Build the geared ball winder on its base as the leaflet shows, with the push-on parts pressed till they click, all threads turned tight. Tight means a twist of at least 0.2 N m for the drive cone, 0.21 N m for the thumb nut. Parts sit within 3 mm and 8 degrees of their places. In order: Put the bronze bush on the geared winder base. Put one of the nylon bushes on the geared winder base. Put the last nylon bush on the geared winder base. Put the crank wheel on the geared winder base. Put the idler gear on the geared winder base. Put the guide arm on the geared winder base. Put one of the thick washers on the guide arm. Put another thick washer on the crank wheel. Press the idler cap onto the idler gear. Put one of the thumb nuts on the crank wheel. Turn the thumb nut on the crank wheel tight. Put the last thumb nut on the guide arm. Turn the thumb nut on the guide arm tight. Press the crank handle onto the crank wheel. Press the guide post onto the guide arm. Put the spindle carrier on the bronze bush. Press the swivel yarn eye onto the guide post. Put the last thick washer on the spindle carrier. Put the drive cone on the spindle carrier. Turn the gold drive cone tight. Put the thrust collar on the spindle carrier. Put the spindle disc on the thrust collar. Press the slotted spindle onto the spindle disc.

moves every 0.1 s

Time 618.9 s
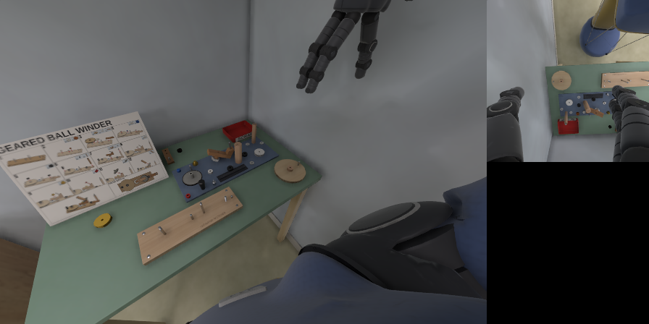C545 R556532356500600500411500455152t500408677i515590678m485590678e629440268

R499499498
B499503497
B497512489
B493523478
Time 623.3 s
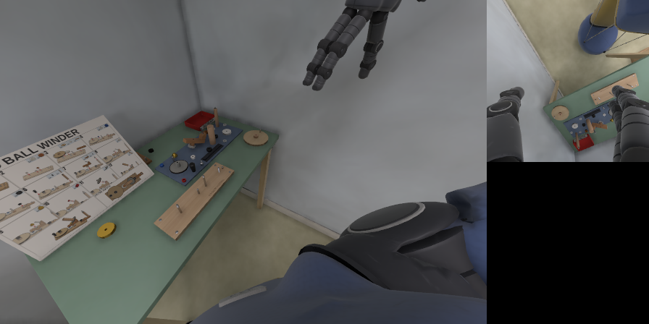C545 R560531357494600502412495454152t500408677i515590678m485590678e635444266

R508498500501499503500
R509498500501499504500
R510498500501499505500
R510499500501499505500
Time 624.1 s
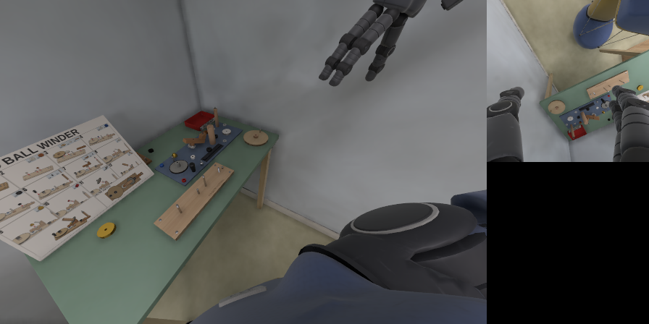C545 R569532358480598504415485449152t500408677i515590678m485590678e649457262

R512502501502497506500e523526498
R511502502502497506500e523526499
R510503503502497506500e522526499
R509504503502497506500e521527499
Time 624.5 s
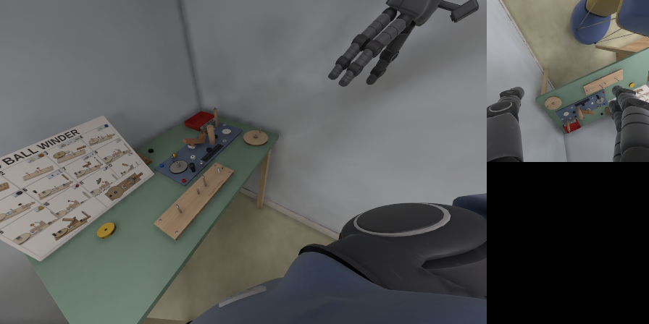C545 R573533360471596506419479445152t500408677i515590678m485590678e659468261

R509504503502496506500e521529500
R509505503502496506500e520529501
R509506504502496507500e520531501
R507506504503495507500e520532502
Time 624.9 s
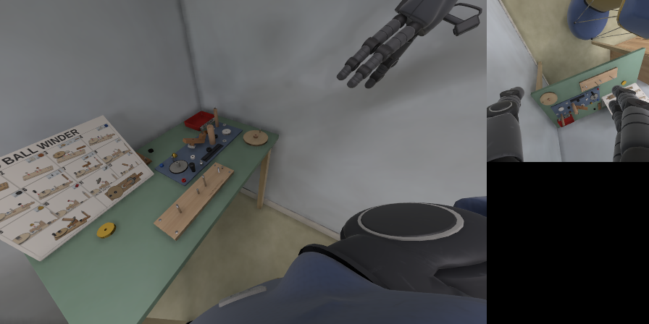C545 R577536362460591506426472439152t500408677i515590678m485590678e667480261

R506507504503495507500e519533504
R505507505503495506500e517532506
R503508506503494506500e516533508
R502508506503494507500e515533509
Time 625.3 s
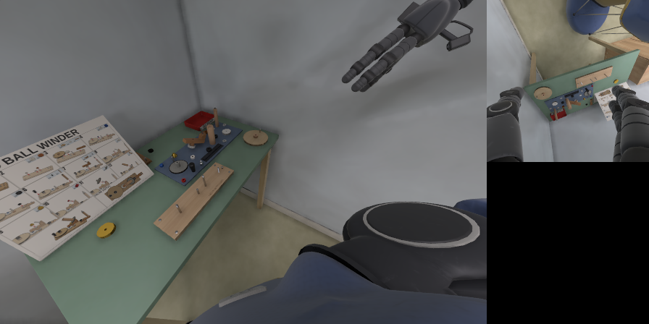C545 R579539364451587507434468432152t500408677i515590678m485590678e675494264

R501509507503494507500e515534509
R499509507504494506500e513534511
R497509507504493506500e511534513
R496508508504493506500e510533514
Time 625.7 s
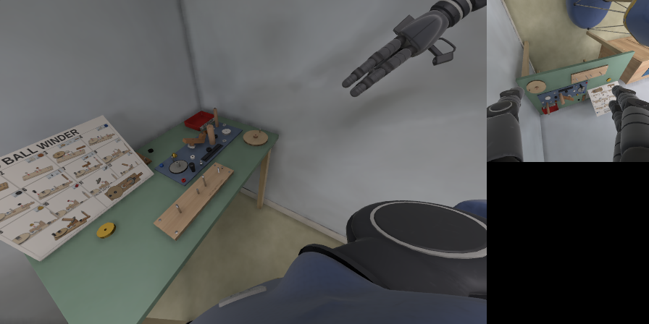C545 R579543368441580505445465424152t500408677i515590678m485590678e681509269

R494508509504493506500e509532516
R492508509504492506500e508531517
R491508509504492506500e506530517
R490507509504492506500e504528518
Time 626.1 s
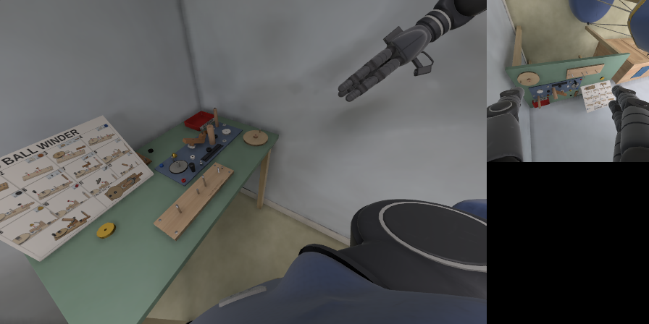C545 R576547371434575503457465417152t500408677i515590678m485590678e684523277

R488506509504492505500e503527521
R486506509505492505500e502526520
R485505508505492505500e499525522
R484504508505491505500e499523522
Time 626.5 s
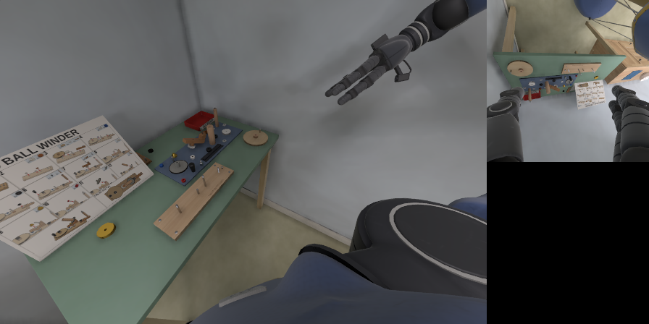C545 R570550376428569499472469409152t500408677i515590678m485590678e684534287

R483503509505491504500e499520523
R482502509505492504500e498520523
R481501508506492504500e495517522
R480501507506491504500e496516522
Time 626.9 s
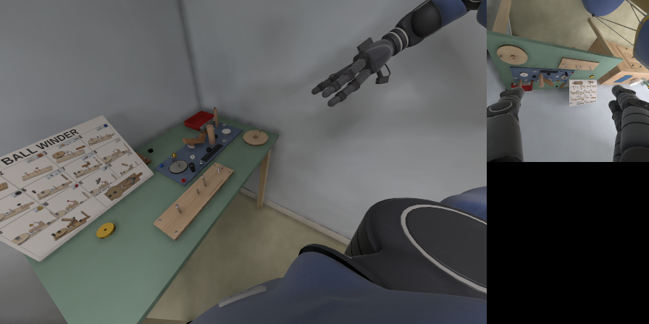C545 R562551380424565495485475404152t500408677i515590678m485590678e683543298

R480500506506491503500e495513523
R480499506505492503500e493510522
R479498506505492503500e493510523
R479497506506492502500e492508524
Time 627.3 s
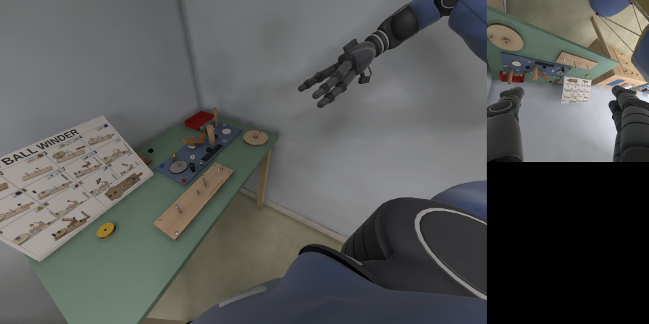C545 R554551383422562490499482402152t500408677i515590678m485590678e679548309

R479496505506492502500e492505522
R480497504505493502500e492504519
R480496503506493502500e491504519
R480495503506493501500e491502520
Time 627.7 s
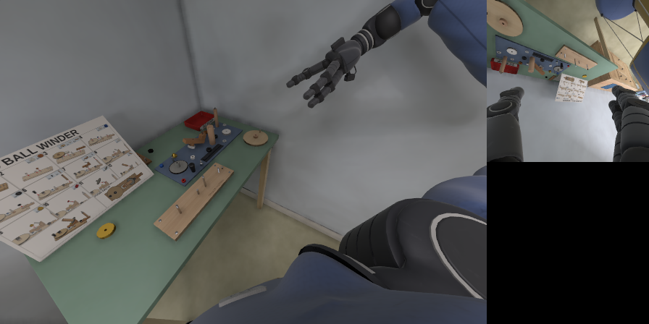C545 R546550386422561486510491401152t500408677i515590678m485590678e675550319

R479494503506492501500e491499520
R480495503505493501500e490499519
R481494502505493501500
R482493501505494501500
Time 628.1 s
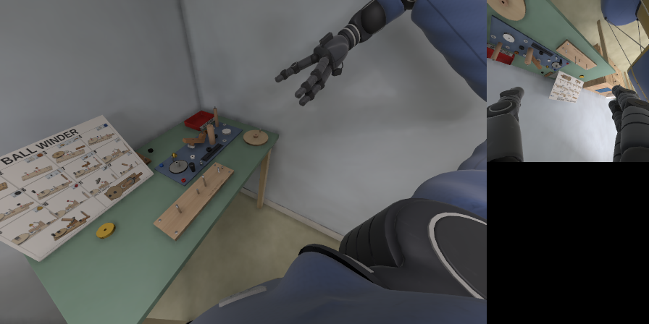C545 R538548387423561482521498402152t500408677i515590678m485590678e670549329

R483494500505494501500
R484494500505494501500e493496511
R485493500505495500500e493494510
R485493500505495500500e493493510
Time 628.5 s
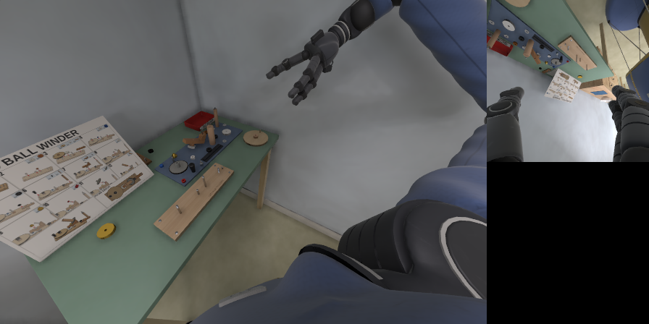C545 R532547388424562481529505404152t500408677i515590678m485590678e667547335

R486494500505495500500
R486493500504495500500
R487495499503496500500
R489494499504497500500
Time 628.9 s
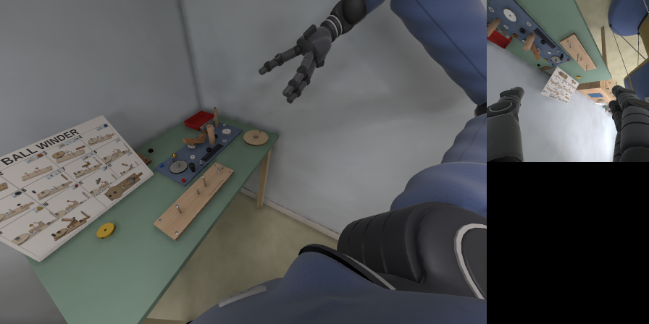C545 R526544388426563479535510407152t500408677i515590678m485590678e663545341

R491494499504497500500
R492495499503497499500e496493505
R492496499502497499500
R492495498502498500500
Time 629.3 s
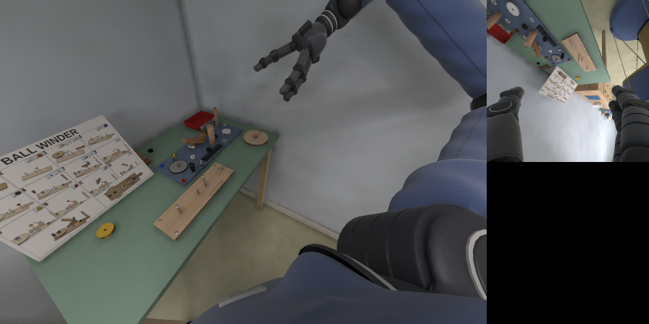C545 R523543389427565478539514409152t500408677i515590678m485590678e660542344

R494497498502498500500
R496497498502498500500
R496497499
R496497498501499500500
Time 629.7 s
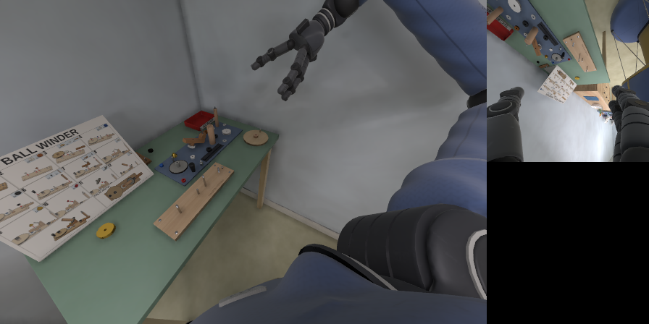C545 R521542389427565478541516410152t500408677i515590678m485590678e659541346

hold
hold
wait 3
R499498498
R498497497
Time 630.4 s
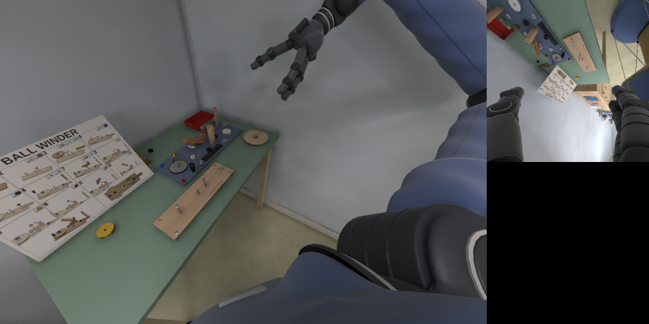C545 R521542388428565478542516411152t500408677i515590678m485590678e658540346

hold
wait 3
R499499498
R497499499
R495500501501499500500
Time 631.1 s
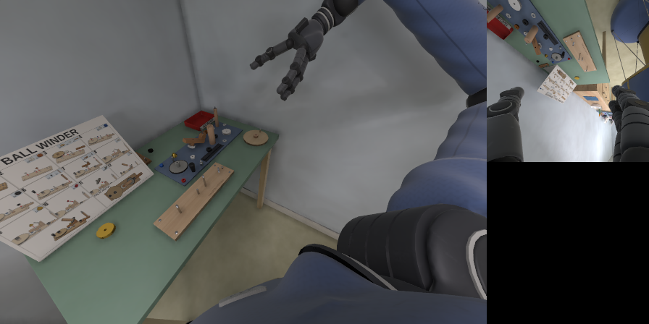C545 R520541388428565478542516411152t500408677i515590678m485590678e658540346

R494501503501498499500
R492501504e496496505
R490502504500498499500e496494505
R488502505501497500500
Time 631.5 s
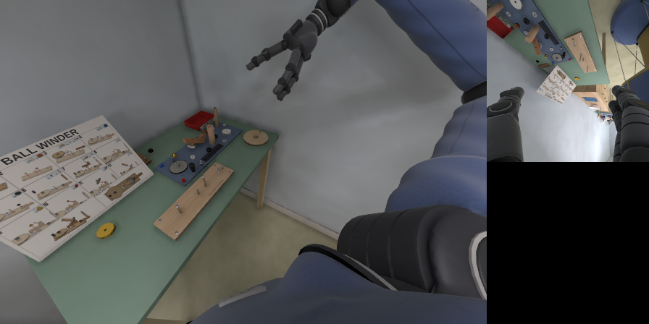C545 R517543390429566476544516412152t500408677i515590678m485590678e656538349

R486503507501497500500
R485504508501497499500
R483505508501496499500
R482505509501496499500e485490513
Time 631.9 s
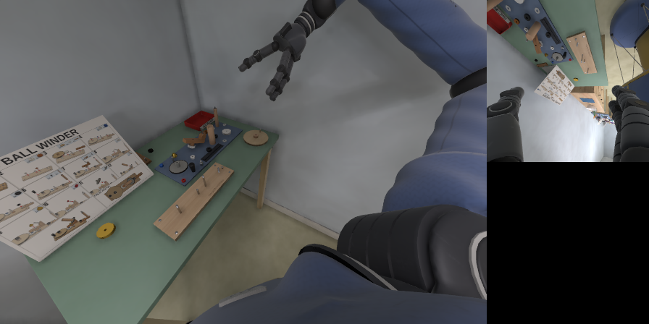C545 R511545394431567473549517415152t500408677i515590678m485590678e650536355

R480506510501496499500e484490514
R479507511502496499500e482490515
R477509512502495498500e480489517
R477509512502495498500e478488517
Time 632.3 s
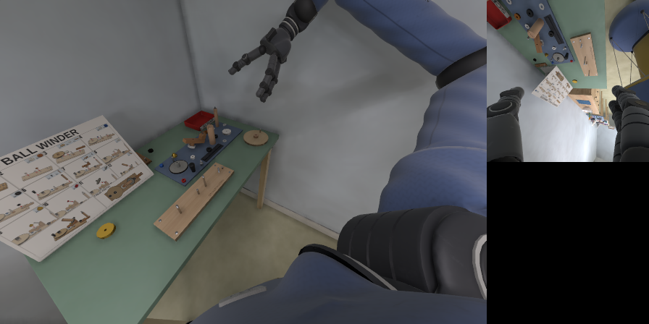C545 R503549400434569469556517419152t500408677i515590678m485590678e642530362

R475510512503495498500e477489517
R475512513503495498500e475488517
R474513513503494498500e473486517
R473514513503494497500e471485517
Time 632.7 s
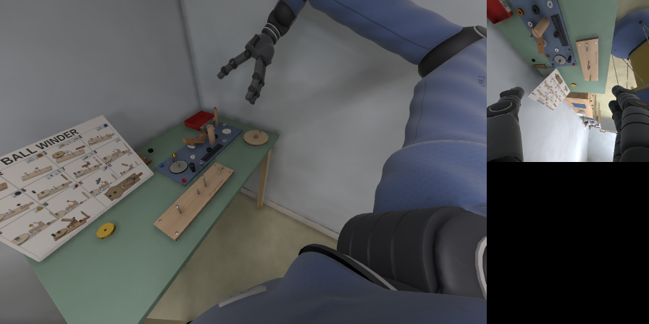C545 R493554406439572466563518425152t500408677i515590678m485590678e630524370

R473515513503495497500e470484516
R473515513504495497500e468485516
R474516513505494497500e467486516
R474517514505494496500e465485515
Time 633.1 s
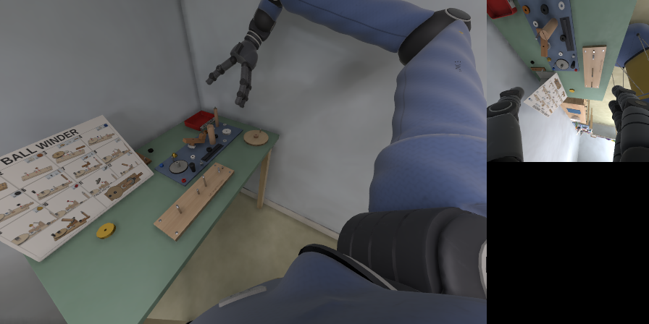C545 R482561412446576464571518432152t500408677i515590678m485590678e617517377

R475517514504495496500e463484514
R475517514505494496500e464484512
R476516514506494496500e463484511
R477516514506494496500e462484510
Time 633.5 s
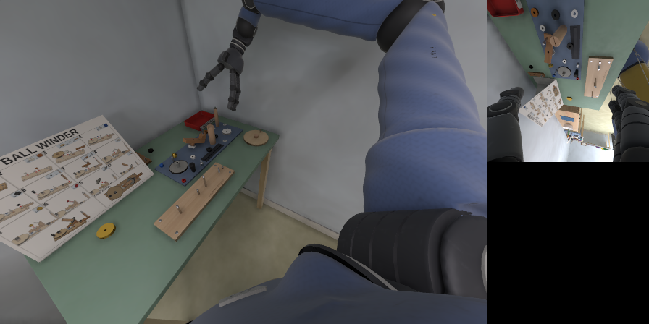C545 R472569419454581464578518440152t500408677i515590678m485590678e601510382

R478516514506494495500e461484508
R480516515506494495500e460484507
R481515515507494495500e461485506
R482513515507494495500e461484504
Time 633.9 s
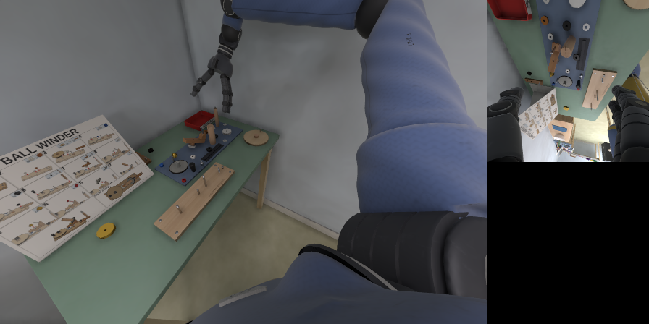C545 R463577426463587466584516449152t500408677i515590678m485590678e584502385

R483512515507494495500e461486503
R484511515507494495500e461487502
R486510515508494495500e461487501
R487508516508494495500e462487499
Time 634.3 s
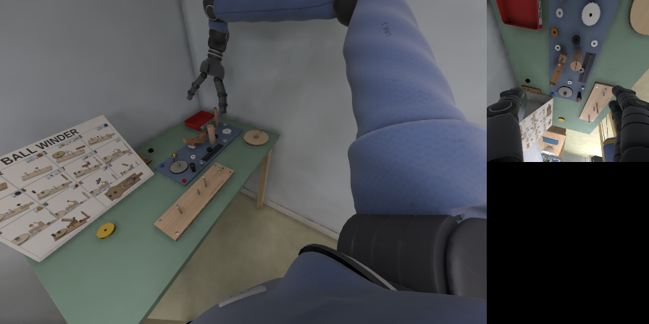C545 R458582433471591471589515457152t500408677i515590678m485590678e568496386

R488506515508494495500e462489499
R489504515508495495500e463489498
R490503515507495495500
R490501514507494495500
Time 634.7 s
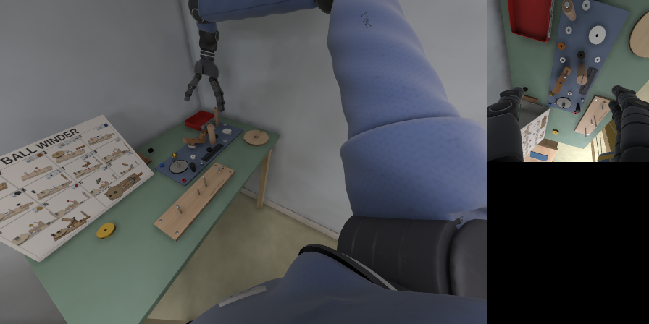C545 R453585441481596479594512467152t500408677i515590678m485590678e554490385

R491500514507494495500
R491499513507495495500e468493495
R493498513507495495500e470493494
R493496512507495496500e471493494
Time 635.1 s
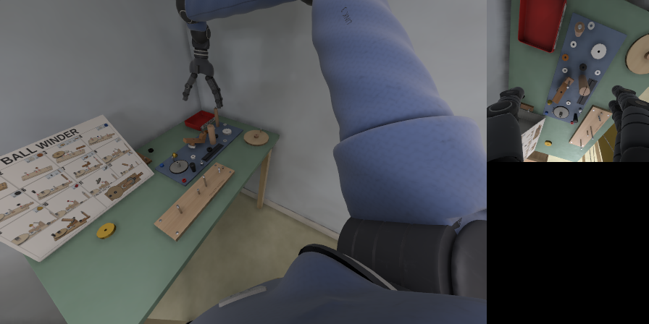C545 R450586448489598486597507476152t500408677i515590678m485590678e541486382

R493495511506496496500
R494494509506496496500
R495494509505496497500
R495494507505496497500
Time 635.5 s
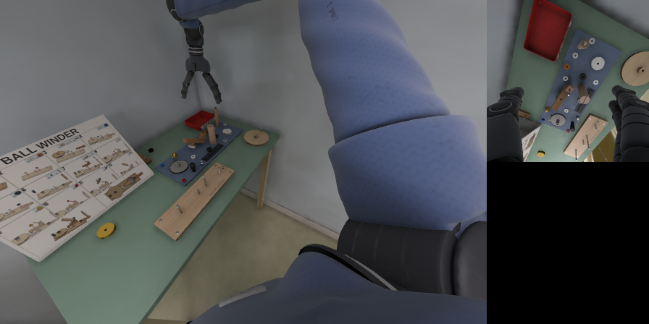C545 R448584453495600493598504483152t500408677i515590678m485590678e532483380

R495495506504497497500
R495495505504498497500
R496495505503498498500
R497496503503498498500
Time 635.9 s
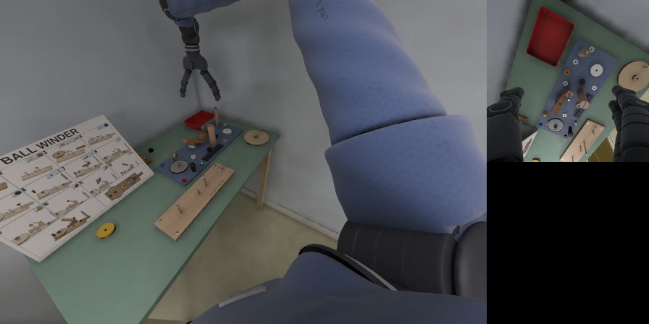C545 R446582456499600498599501487152t500408677i515590678m485590678e526482378

R498496502
R499496501502499499500
R499497500
hold
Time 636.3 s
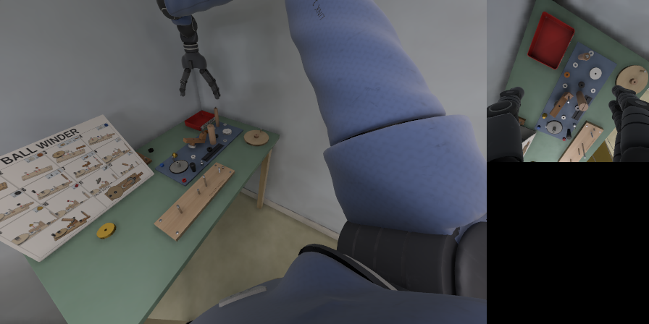C545 R446582458500600500599500488152t500408677i515590678m485590678e524481377

hold
R500504498t500501500i500499500m500499500
R500511498t500510500i500490500m500490500
R500518498t500512500i500488500m500488500
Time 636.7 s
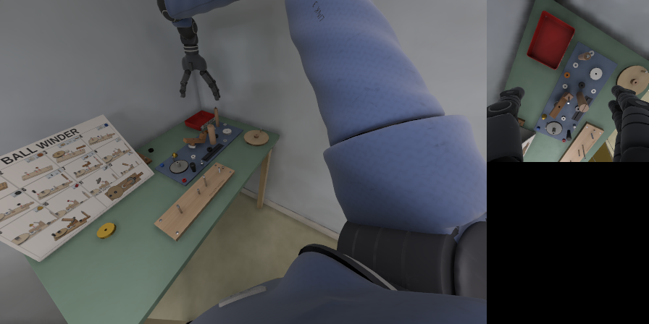C545 R446584458500600500599500489152t500411677i515587679m485587679e524482378

R500524498t500511499i500489499m500489499
R500532498t500508499i500490499m500490499e505527516
R500538498t500507500i500489500m500489500
R500544498t500506500i500488500m500488500
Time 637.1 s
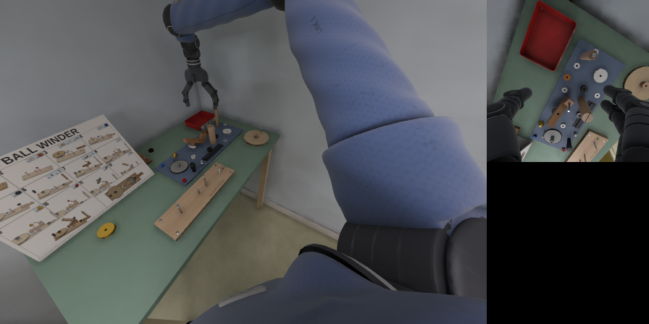C545 R446598458500600500599500488126t500424677i515572678m485572678e527491383

R500545498500500501500t500506500i500488500m500488500e504535518
R500542498t500507500i500488500m500488500e506538518
R501538498t500508500i500488500m500488500e504532514
R500531498t500508500i500488500m500488500e499525510
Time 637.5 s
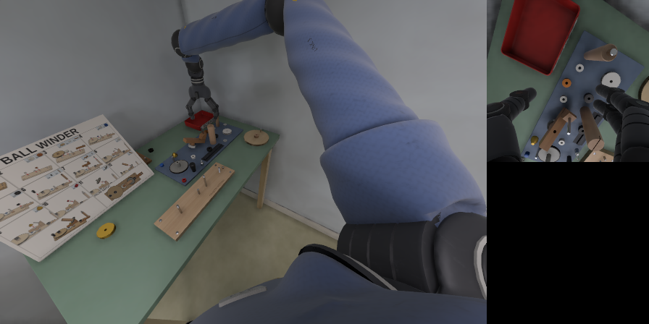C545 R446616458500600500599500488103t500432677i515558678m485558678e529503389

R499523497t500509500i500488499m500488499
R499516498t500509500i500488494m500488494
R500511499t500510500i500488488m500488488
R500505499t500510500i500487484m500487484
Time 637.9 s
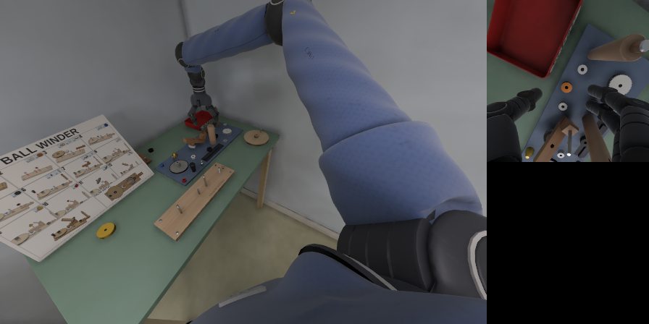C545 R446625457500600500599500489076t500443677i515542672m485542672e530508391

Rt500510499i500489488m500489488
Rt500512491i500490493m500490493
Rt500512487i500490498m500490498
Rt500512484i500494499m500494499
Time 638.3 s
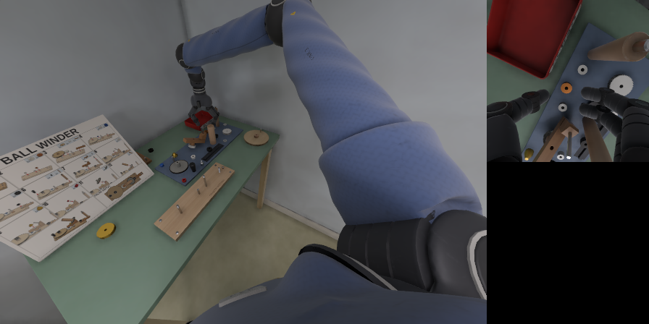C545 R446625457500600500599500489048t500458670i515529660m485529660e530508391

Rt500511489i500495500m500495500
Rt500509494i500497500m500497500
Rt500507498
Rt500505500
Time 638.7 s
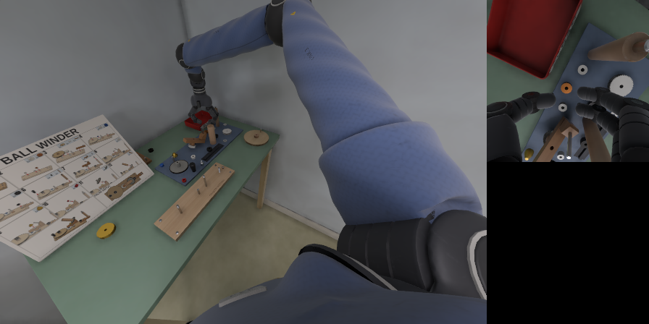C545 R446625457499600500599500489031t500470658i515524660m485524660e530508391

Rt500505500
Ri500499499m500499499
Rt500501500i500500499m500500499
Rt500501499i500499499m500499499
Rt500501500i500501500m500501500
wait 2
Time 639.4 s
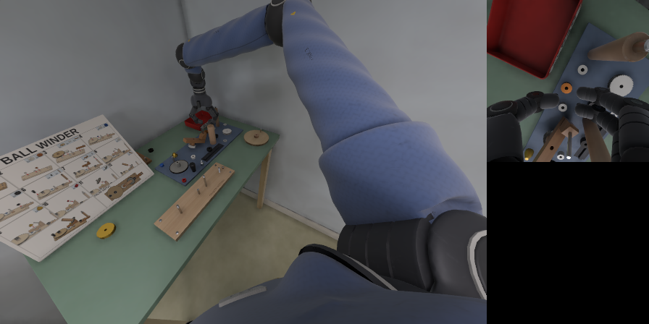C545 R446625457500600500599500489026t500475658i515523659m485523659e530508391

R497503499i500500501m500500501
R495509500
R496516500e491521506
R499520500e496526508
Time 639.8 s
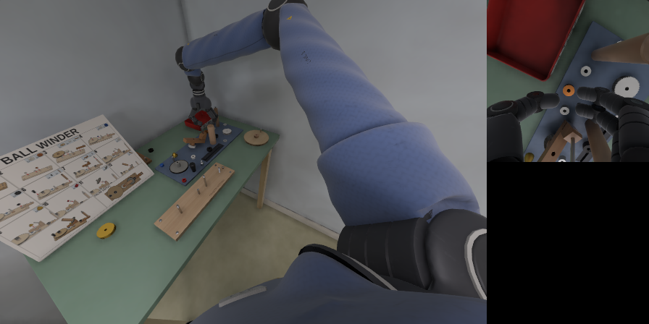C545 R444629458500600500599500489026t500475658i515523660m485523660e528512392

R500521499e499524507
R500518498e496521506
R500512498e495515504
R500508498
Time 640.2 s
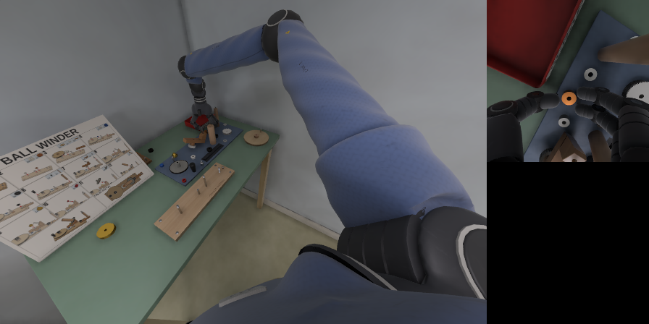C545 R444638458500600500599500489026t500475658i515523660m485523660e529519394

R500504498
hold
hold
R500498499500500499500
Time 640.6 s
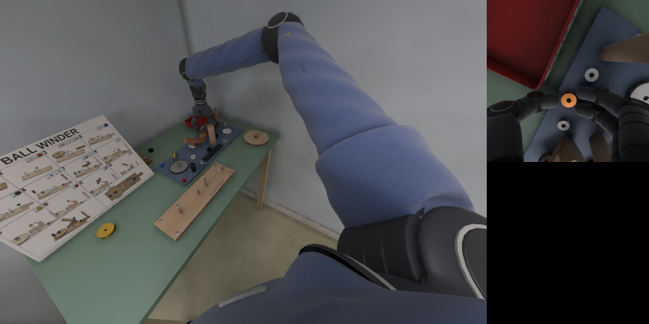C545 R444639458500600500599500489026t500475658i515523660m485523660e529520394

hold
R499498499
hold
hold
R500500498
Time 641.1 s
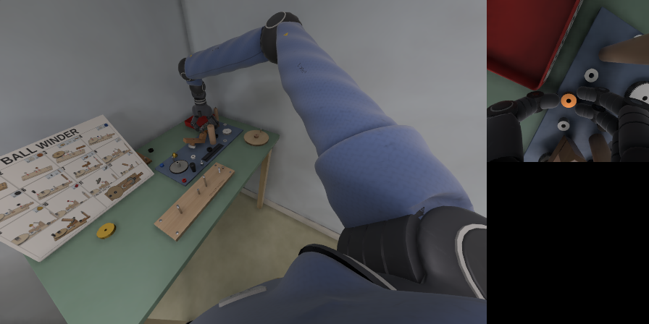C545 R444639458500600500599500489026t500475658i515523660m485523660e528520394

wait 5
R500498499
hold
R500498499
hold
hold
hold
R500499499
hold
hold
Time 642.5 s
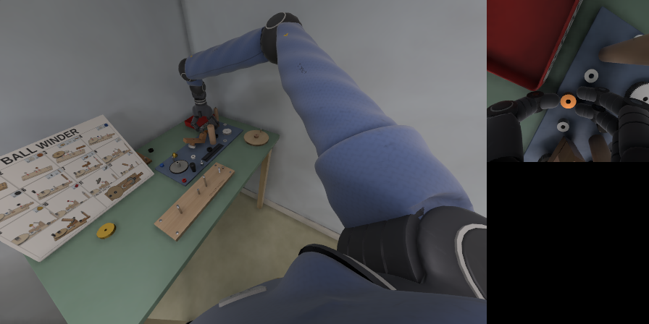C545 R445639458500600500599500489026t500475658i515523660m485523660e528520394

R499499498
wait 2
R500498499
hold
R500499499
R500500499
hold
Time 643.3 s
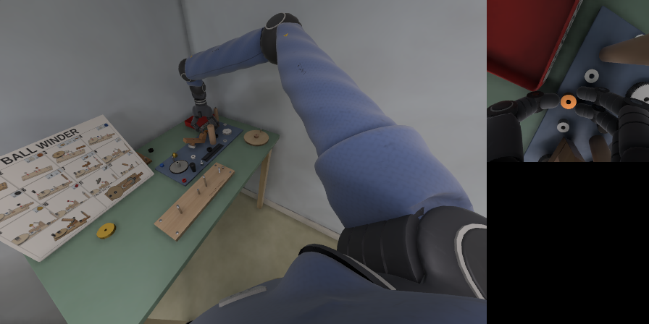C545 R444640458500600500599500489025t500475658i515523660m485523660e528520394

hold
hold
R500498498
R499497498
R499497499
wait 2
R500498498
Rt500504500i500496500m500496500
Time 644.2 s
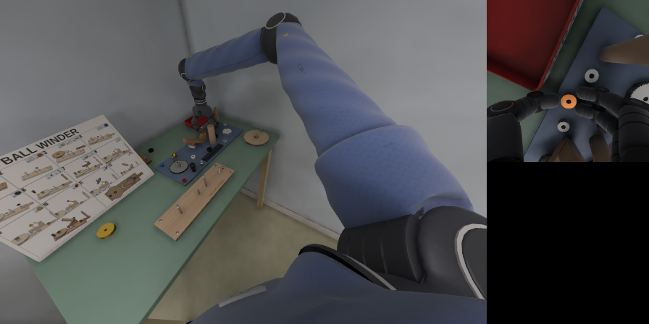C545 R444639458500600500599500489025t500475658i515523660m485523660e528520394

Rt500505500i500495500m500495500
Ri500495500m500495500
Rt500503500i500495500m500495500
Rt500499500i500500499m500499500
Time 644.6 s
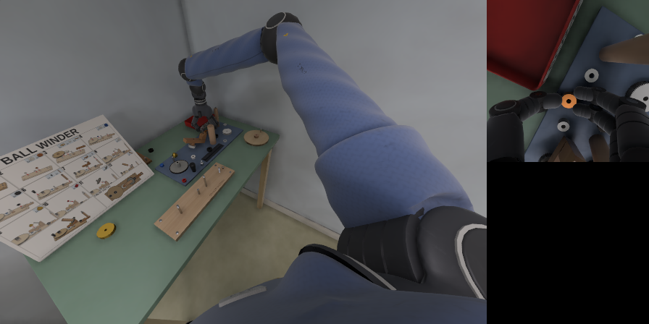C545 R444639458500600500599500489017t500479658i515519660m485519660e528520394

Rt500500499i500499499m500498499
hold
Rt500503499i500498500m500497499
Rm500497499
hold
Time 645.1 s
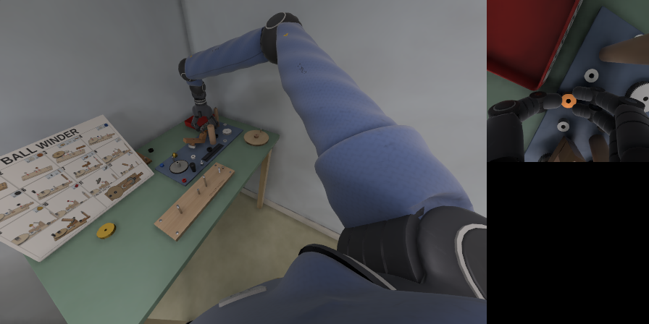C545 R444639458500600500599500489015t500480658i515516659m485518660e528520394

Rt500503499i500498499m500496498
R500497499
R500492499
R500485499t500503499
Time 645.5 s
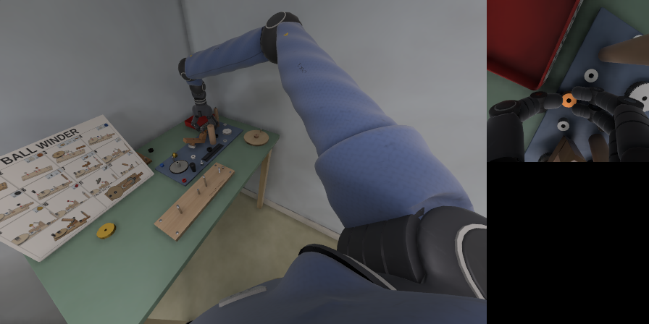C545 R444638458500600500599500489013t500480658i515515659m485517660e528519394

R499476498
R499469498i500498500
R500461499
R500454499
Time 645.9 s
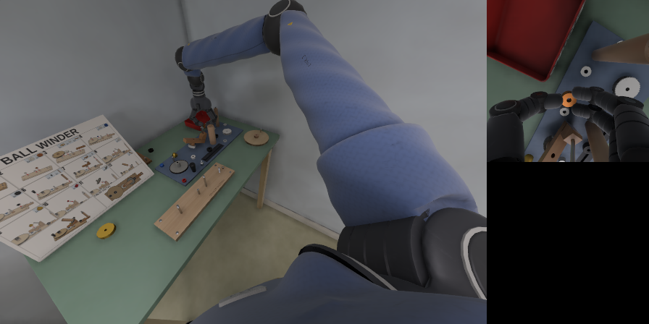C545 R444626458500600500599500489013t500481658i515515660m485518660e529513392

R500448496500501500500
R500445490500502500500i500498499
R503455472500504500500
R506471453499506499500i500498498m500496498e524479494
